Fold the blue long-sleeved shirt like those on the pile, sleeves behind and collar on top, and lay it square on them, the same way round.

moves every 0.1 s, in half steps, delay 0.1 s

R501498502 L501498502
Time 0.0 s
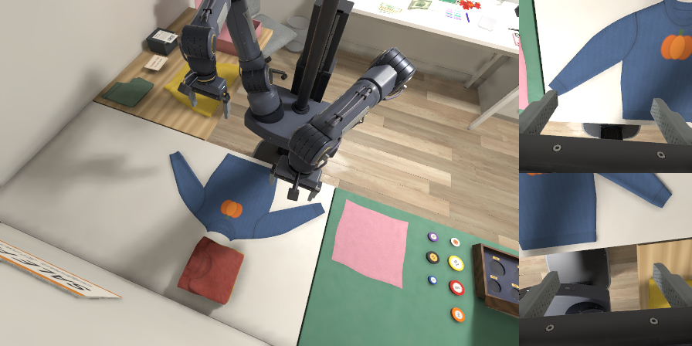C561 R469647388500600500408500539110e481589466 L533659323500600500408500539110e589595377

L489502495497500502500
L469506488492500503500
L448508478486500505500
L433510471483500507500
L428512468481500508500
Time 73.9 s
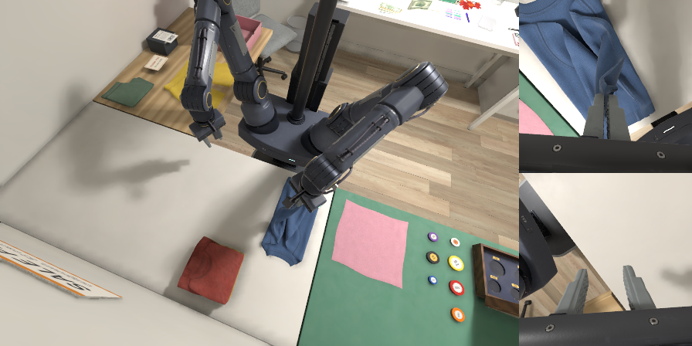C561 R469682382511599509423514438041e472590447 L545682322496600507451492587004e604594364

L548538513492528496500
L537544518491528494500
L528544522489528495500
L515544528489528498500
L507542534489528498500
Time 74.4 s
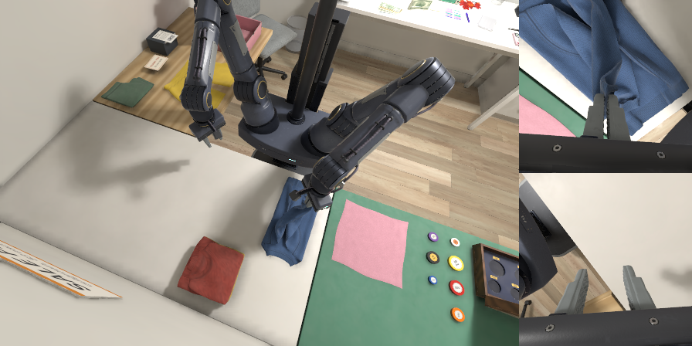C561 R469682382511599509423514438041e472590447 L555692326501600499473501596004e608593367

L498542538489526498500
L493540542487526499500
L488538543490524500500
L487536544490524500500
L481534543490522500500
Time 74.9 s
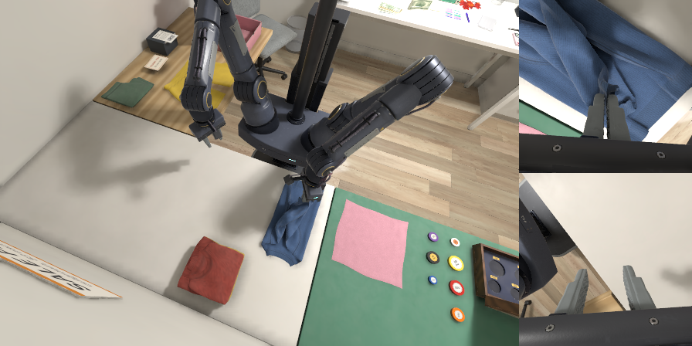C561 R469682382511599509423514438041e472590447 L553703336501599490496510599003e605592367

L480530544490520500500
L481526538491516501500
L486524532491512501500
L492520523494508502500e481504491
L494514516496506501500e487504492
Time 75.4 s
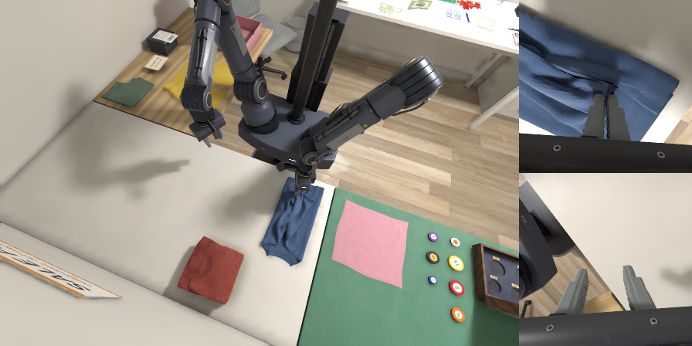C561 R469682382511599509423514438041e472590447 L549711345498598481510519598003e598592365

R501498502 Le494502495
L501502504498502501500
hold
hold
hold
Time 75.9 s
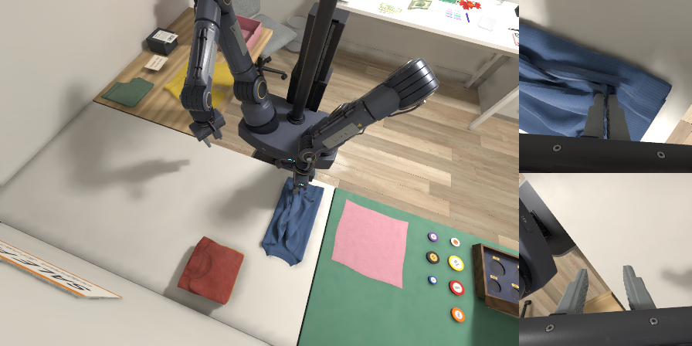C561 R469682382511599509423514438041e472590447 L548712346497598480512520597003e597593365

hold
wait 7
L501494504
L500490507500504500500
L504486512500506500500
L505486514500508500500
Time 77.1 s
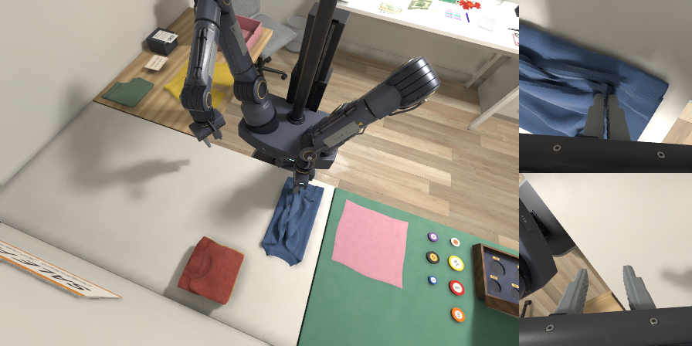C561 R469682382511599509423514438041e472590447 L548710347497598480514520597003e599592366

L504492519498510501500
L505498521500510500500
L505504521500510500500
L504506517500508500500
L504510512
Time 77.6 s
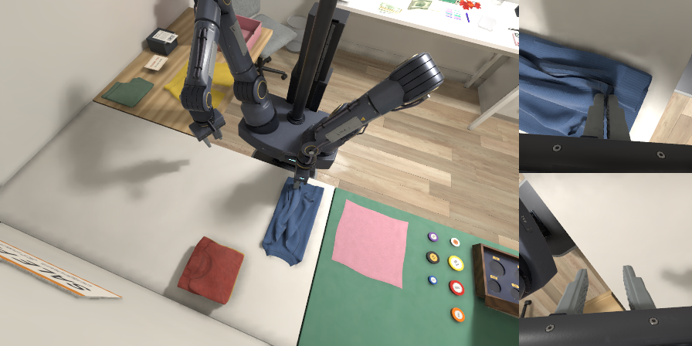C561 R469682382511599509423514438041e472590447 L549710352495598480522521595003e600591368

L503510505
L502506503
hold
hold
hold
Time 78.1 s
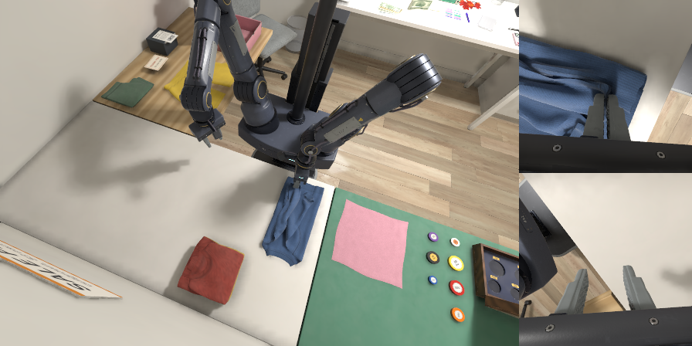C561 R469682382511599509423514438041e472590447 L549712352495598480522521595003e599592367

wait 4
L499500496502500499500
L499502491
L499502488504500499500
L499502491504500499510
L499500496503500500509
